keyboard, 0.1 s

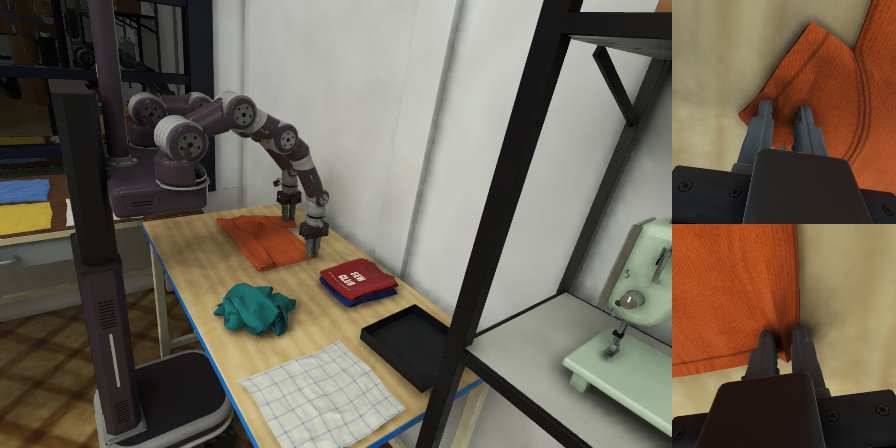R -12 697 1265, 0 100 -1, 83 1 56, 17. L -132 695 1557, 1 100 1, -82 1 -57, 23. Base. Camera 711, 5 41 91, 99 -11 0

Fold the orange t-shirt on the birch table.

R> x4 L> a1 s1 x6
